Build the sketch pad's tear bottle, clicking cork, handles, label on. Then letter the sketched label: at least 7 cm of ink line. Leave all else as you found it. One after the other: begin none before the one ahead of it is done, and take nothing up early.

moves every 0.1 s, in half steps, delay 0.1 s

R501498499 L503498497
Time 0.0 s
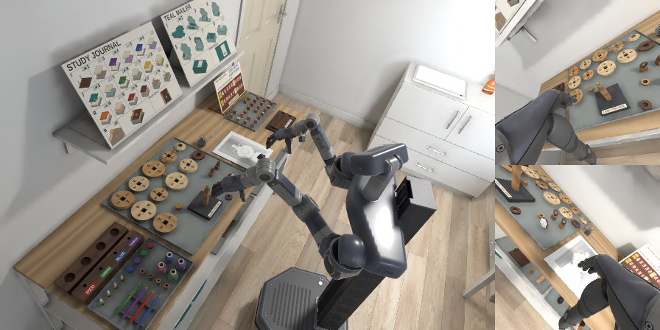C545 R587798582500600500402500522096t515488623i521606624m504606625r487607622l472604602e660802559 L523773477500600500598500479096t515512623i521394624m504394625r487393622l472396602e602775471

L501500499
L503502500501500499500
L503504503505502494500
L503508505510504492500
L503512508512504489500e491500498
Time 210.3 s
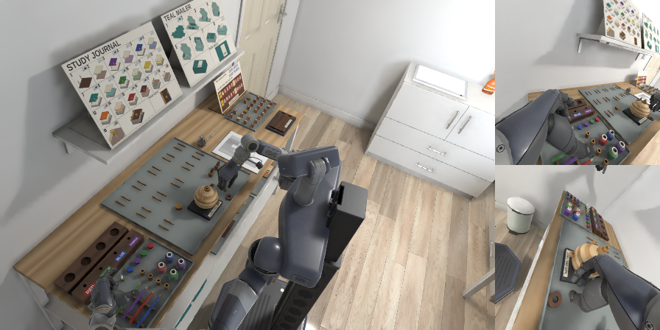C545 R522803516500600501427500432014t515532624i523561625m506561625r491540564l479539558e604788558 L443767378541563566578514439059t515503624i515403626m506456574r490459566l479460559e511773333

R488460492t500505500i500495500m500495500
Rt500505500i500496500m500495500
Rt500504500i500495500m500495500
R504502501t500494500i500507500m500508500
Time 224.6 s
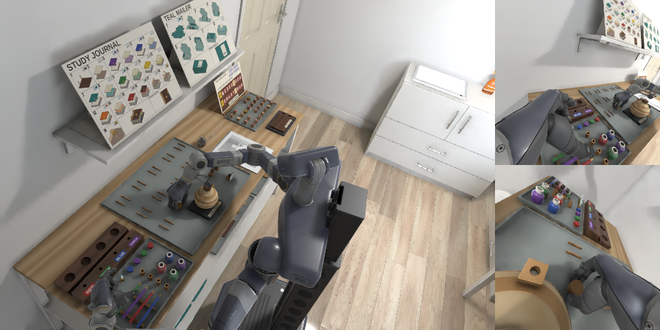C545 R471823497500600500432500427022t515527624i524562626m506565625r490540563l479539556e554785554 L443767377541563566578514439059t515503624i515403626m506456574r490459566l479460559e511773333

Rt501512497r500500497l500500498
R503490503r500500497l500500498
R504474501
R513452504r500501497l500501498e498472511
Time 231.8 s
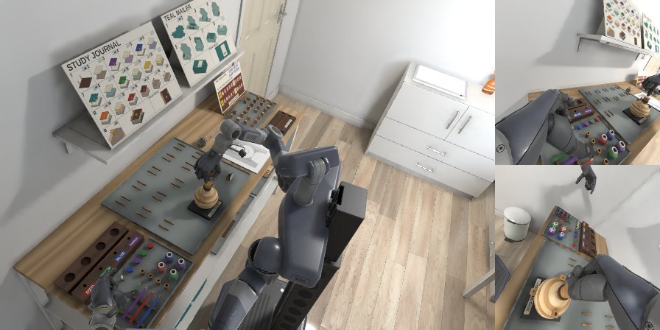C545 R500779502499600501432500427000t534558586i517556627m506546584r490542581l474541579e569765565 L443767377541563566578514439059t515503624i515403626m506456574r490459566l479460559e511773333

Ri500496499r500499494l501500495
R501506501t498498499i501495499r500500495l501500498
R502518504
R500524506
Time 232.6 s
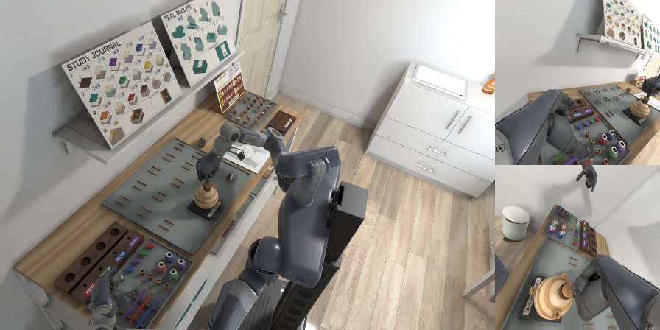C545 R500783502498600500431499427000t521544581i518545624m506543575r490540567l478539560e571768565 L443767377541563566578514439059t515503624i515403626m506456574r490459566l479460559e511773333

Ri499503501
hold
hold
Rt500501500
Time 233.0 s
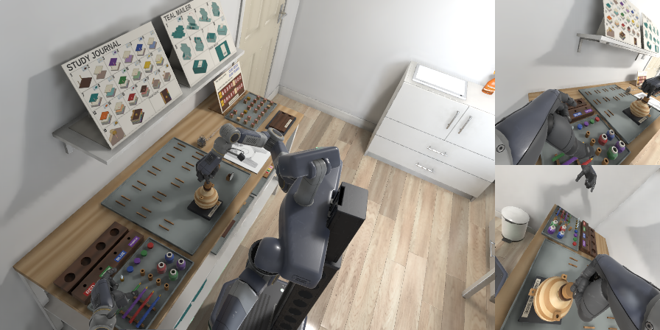C545 R499784502498600500431498427000t521543581i518543623m506543575r490540567l478539560e571769565 L443767377541563566578514439059t515503624i515403626m506456574r490459566l479460559e511773333

R507518507i499505502
R507502507i499506502
R506486505i499506502
R503472503501500501500i499507502
R504470498i499503501
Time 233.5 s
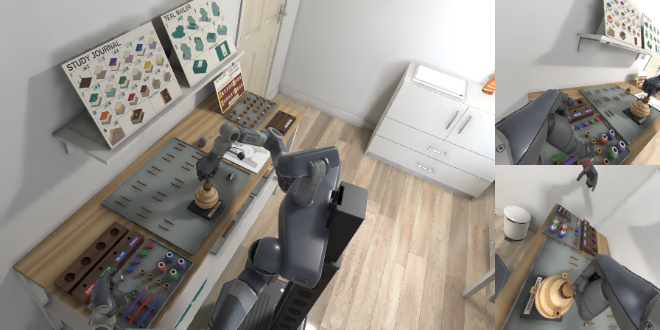C545 R500783503499600501431500427000t521544581i517547624m506543575r490540567l478539560e570767565 L443767378541563566578514439059t515503624i515403626m506456574r490459566l479460559e511773333

R504484498i500501500
Ri500499500
hold
hold
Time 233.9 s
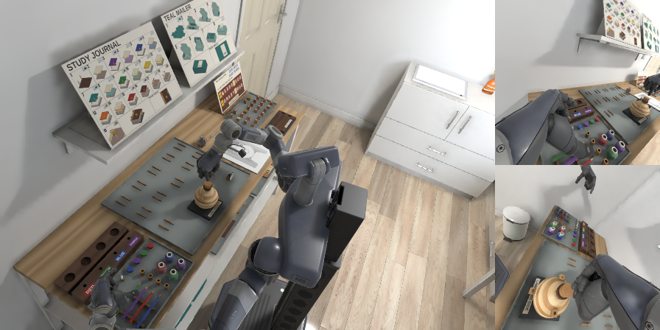C545 R500779503498600502431500427000t521544581i517549625m506543575r490540567l478539560e569765565 L443767377541563566578514439059t515503624i515403626m506456574r490459566l479460559e511773333

R494500492500506500500
R486500480501514501500
R474500466503522503500e470468495
R463500454503530503500e453456487
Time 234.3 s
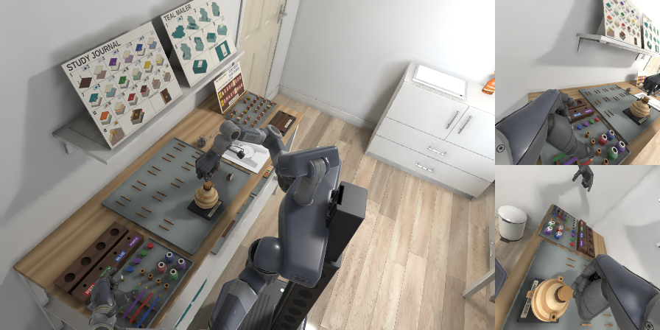C545 R498779501498600502428500431000t521544581i517548625m506543575r490540567l478539560e567764565 L443767378541563566578514439059t515503624i515403626m506456574r490459566l479460559e511773333

R454500443506536503500e434448478
R448500438504540504500e423440466
R447500436504542504500
R450500436504542504500 L503498500
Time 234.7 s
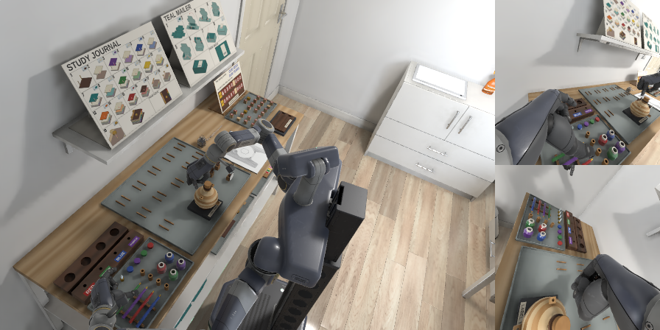C545 R488779489498600506412501452000t521544581i517548625m506543575r490540567l478539560e554752560 L443767377541563566578514439059t515503624i515403626m506456574r490459566l479460559e511773333

R450500436504542504500
R448500438504542504500e418452421
R447500436504542504500e421458411
R448500438504540504500e428468403
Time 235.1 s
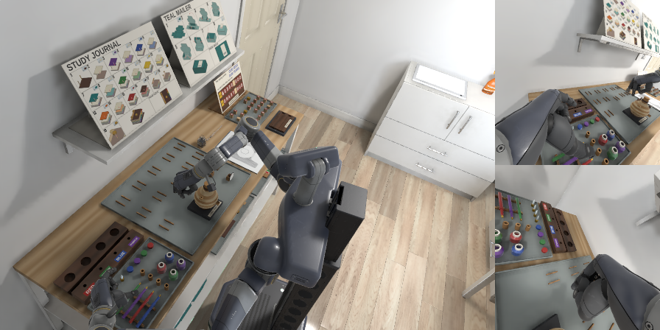C545 R476779475499599511402501481000t521544581i517548625m506543575r490540567l478539560e535741546 L443767377541563566578514439059t515503624i515403626m506456574r490459566l479460559e511773333

R454500443504536504500
R462500452504532504500
R474500466503524503500
R485500478501516501500 L504498501
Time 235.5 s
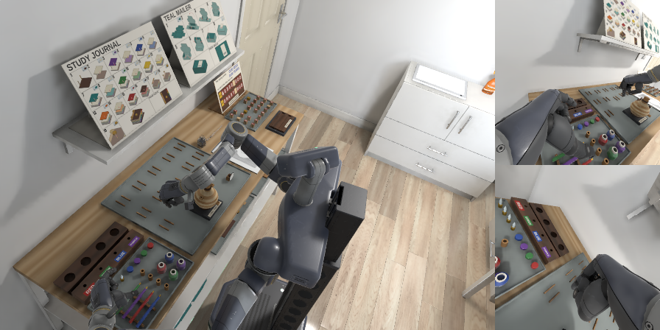C545 R465780463500599515400499509000t521544581i517548625m506543575r490540567l478539560e522736526 L443767377541563566578514439059t515503624i515403626m506456574r490459566l479460559e511773333

R494500492501508501500
hold
R503498500
R503498500
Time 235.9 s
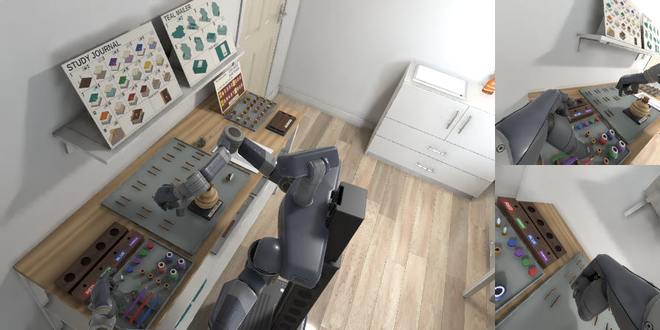C545 R463780460501599516401498517000t521544581i517548625m506543575r490540567l478539560e519736520 L443767377541563566578514439059t515503624i515403626m506456574r490459566l479460559e511773333

B500499499
B500493495
B500482487
B500468477
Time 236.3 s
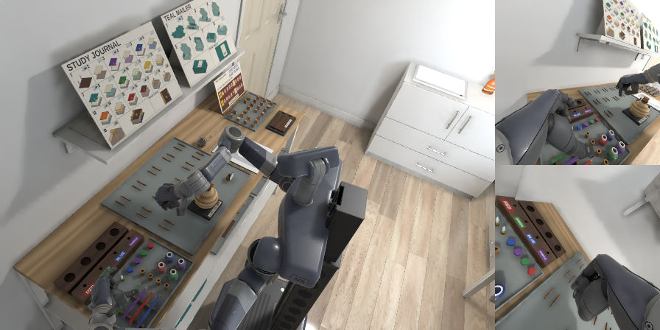C545 R463780462501599516402498518000t521544581i517548625m506543575r490540567l478539560e520736521 L443768379541563566577514438059t515503624i515403626m506456574r490459566l479460559e511773334

B499456468
B499447461
B499441456
B498438454
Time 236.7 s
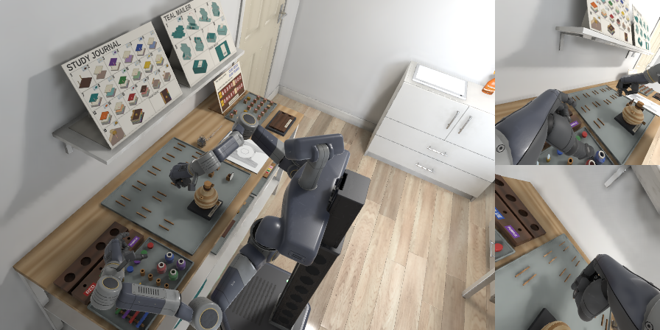C545 R474780495503599516404498528000t521544581i517548625m506543575r490540567l478539560e535736545 L446767415548563561570514430059t515503624i515403626m506456574r490459566l479460559e508773358

B498439455
L503498497 B498442457
B498448461
B499456467
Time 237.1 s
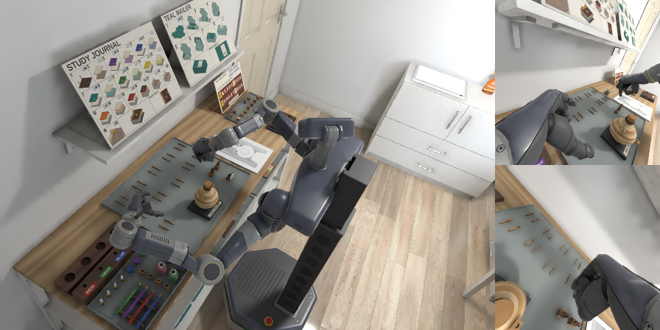C545 R493780534505599515409498541000t521544581i517548625m506543575r490540567l478539560e560736575 L454767459556563554560514421059t515503624i515403626m506456574r490459566l479460559e508773395

B500467476
B500480485
hold
hold
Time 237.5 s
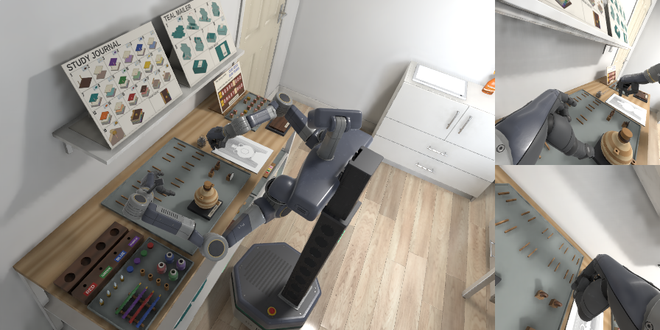C545 R504780553505599514411498546000t521544581i517548625m506543575r490540567l478539560e576736591 L460767481559563550555514418059t515503624i515403626m506456574r490459566l479460559e510773416

hold
hold
hold
hold
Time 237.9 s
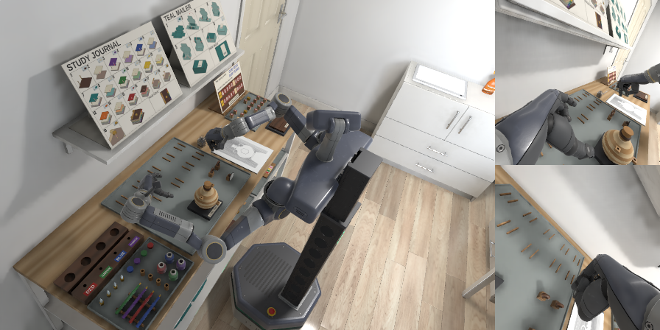C545 R503780551506599515411498546000t521544581i517548625m506543575r490540567l478539560e576736591 L459768478559563551555514418059t515503624i515403626m506456574r490459566l479460559e510773416

hold
hold
hold
hold
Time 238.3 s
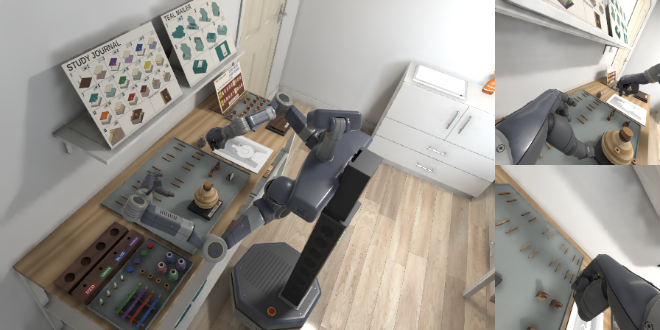C545 R503780551506599515411498546000t521544581i517548625m506543575r490540567l478539560e576736591 L459767479559563550555514418059t515503624i515403626m506456574r490459566l479460559e510773416

hold
Rt499500509i499510502
Rt497490531i497529504
Rt495465543i498547502
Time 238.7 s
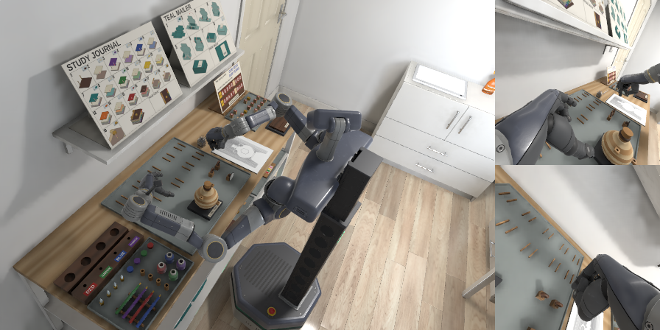C545 R503780551506599515411498546000t521544585i517553626m506543575r490540567l478539560e576736591 L459767479559563550555514418059t515503624i515403626m506456574r490459566l479460559e510773416

Rt495446533i499547497
Rt497456515i501531495l501500500
Rt499473500
Rt499490498
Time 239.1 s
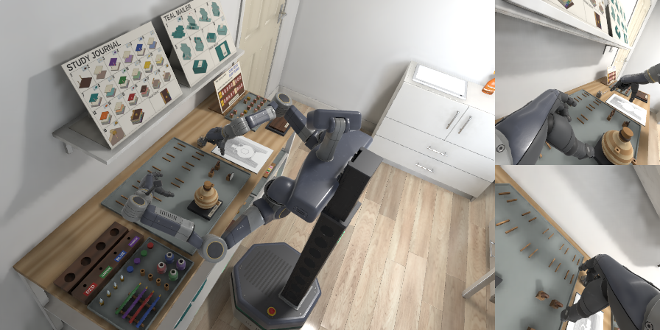C545 R503780551506599515411498546063t516494625i515602625m506543575r490540567l478539560e576736591 L459767479559563550555514418059t515503624i515403626m506456574r490459566l479460559e510773416

Ri500503499
hold
hold
hold
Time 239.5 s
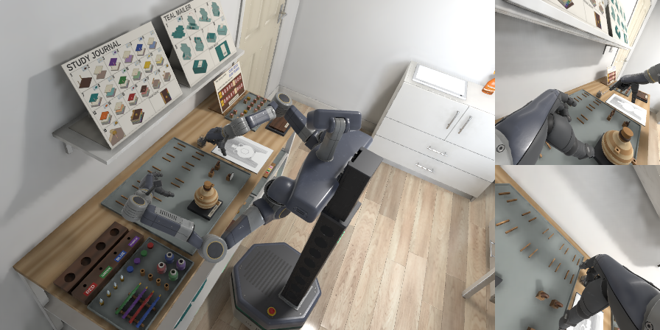C545 R503780551506599515411498546071t515488623i515605624m506543575r490540567l479539560e576736591 L459767479559563550555514418059t515503624i515403626m506456574r490459566l479460559e510773416

R503514500t500509501i499495501
R504534501t500516501i499489501
R506560500t500515501i500488501
R506578500t500512500i500487500e495536506
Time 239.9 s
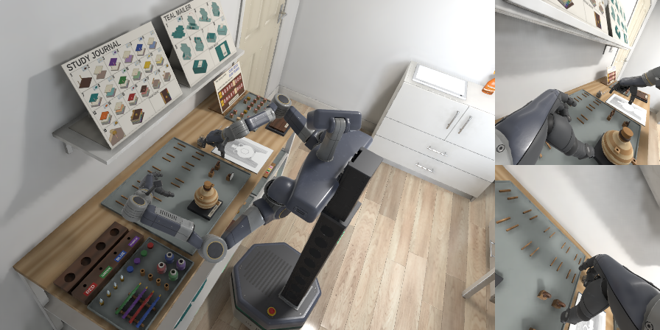C545 R503785551505599515411498546056t515499624i515597625m506543575r490540567l479539560e576738592 L459767479559563550555514418059t515503624i515403626m506456574r490459566l479460559e510773416

R506584500t500512500i500487500e493536502
R506580500t500514500i500487500e496538504
R504562498t500513500i500487500
R503540500t500510500i500487500
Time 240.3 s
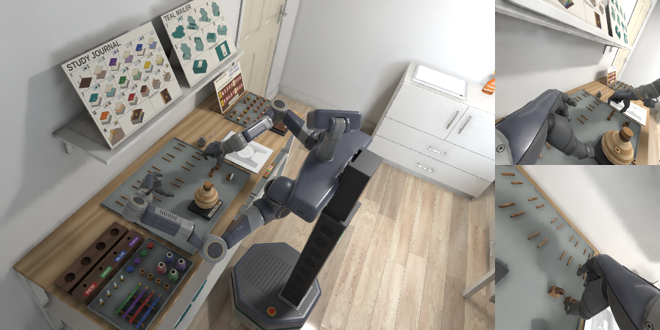C545 R504803551506599515411498546033t515514625i515582625m506543575r490540567l479539560e575746593 L459767479559563550555514418059t515503624i515403626m506456574r490459566l479460559e510773416

R504518501t500508500i500488500
Rt500508500i500488500
R503498500t500509500i500495500
Rt500503500i500495500
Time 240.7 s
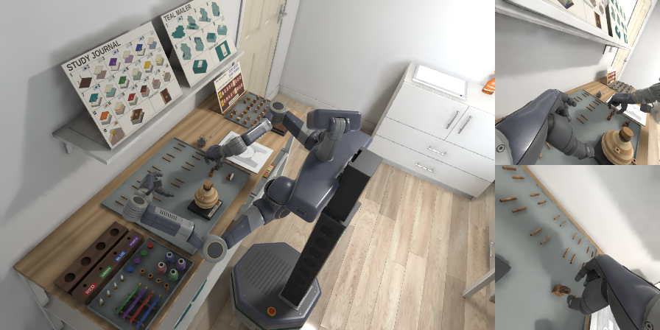C545 R504807551506599515411498546015t515525625i515567625m506543575r490540567l479539560e574749593 L459767479559563550555514418059t515503624i515403626m506456574r490459566l479460559e510773416

Rt500504500i500497500
Rt500502499i500496499m500500499r500500499l500500499
R503500500t500502500i500498500m500501500
R503510500t500503499i500496499m500500499
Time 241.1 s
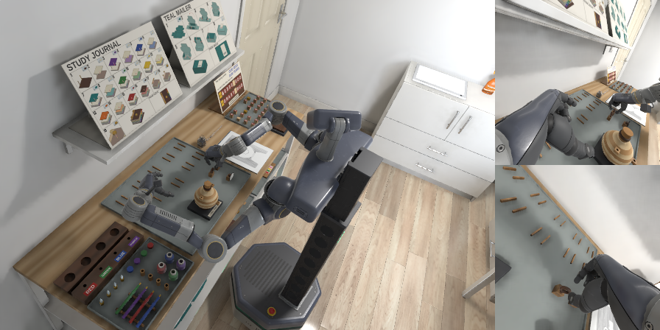C545 R504807551506599515411498546009t515530624i515563625m506543574r490540566l479539560e574749593 L459767479559563550555514418059t515503624i515403626m506456574r490459566l479460559e510773416

R503522500t500501500i500500501m500500501
R501528501t500504499i500497499m501500500
R501528501499500499500t500499500i500501500
R503524500
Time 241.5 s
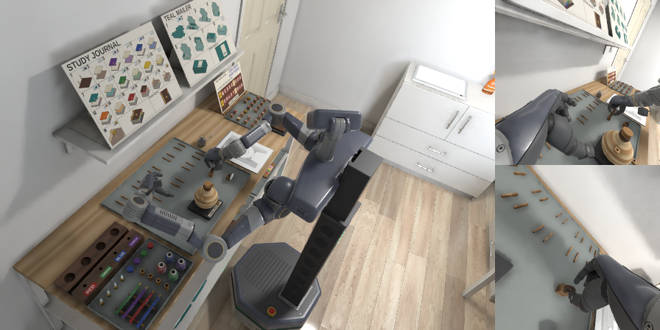C545 R504812551506599515411498546005t515532624i516562625m506543574r490540566l479539559e574751593 L459767479559563550555514418059t515503624i515403626m506456574r490459566l479460559e510773416

R503518500t500498501m499500500e499506499
R503510500m499500500e500498500
hold
hold
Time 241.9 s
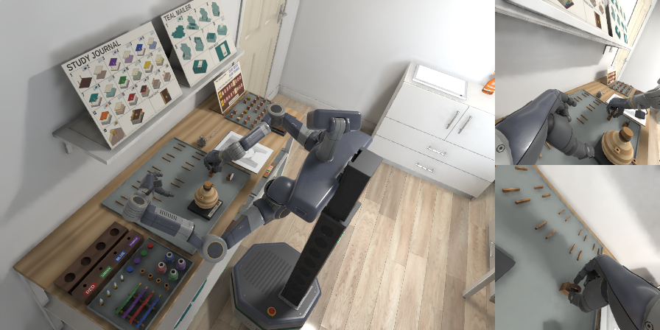C545 R504815551506599514411499546008t515530625i516562625m506544574r490540566l479539559e574753593 L459767479559563550555514418059t515503624i515403626m506456574r490459566l479460559e510773416

hold
Rt500506500i500497501
hold
Rt500506499i500496500
Rt500506500i501494500
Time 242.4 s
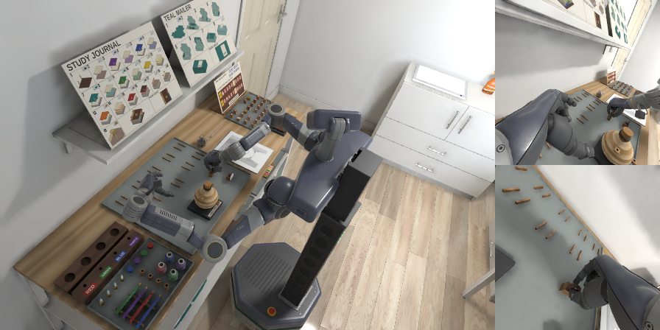C545 R504815551506599514411499546002t515535625i516560626m506544574r490540566l479539559e574753593 L459767479559563550555514418059t515503624i515403626m506456574r490459566l479460559e510773416

Ri501494500
Rt500504500i501495500
Rt500504500i500495500
Rt500505498i500494498m500500499r500500499
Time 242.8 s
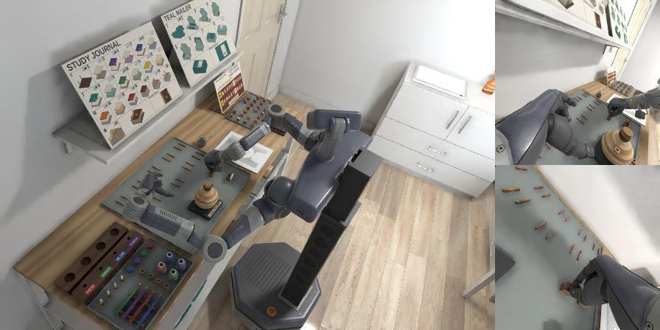C545 R504815551506599514411499546000t515540625i517554626m506544574r490540566l479539559e574753593 L459767479559563550555514418059t515503624i515403626m506456574r490459566l479460559e510773416

Rt500505498m500500497r500500498l500501498
Rt500505498i501494498r500500497l501500497
Rm500500497
Rm500500497r500501498l500501498
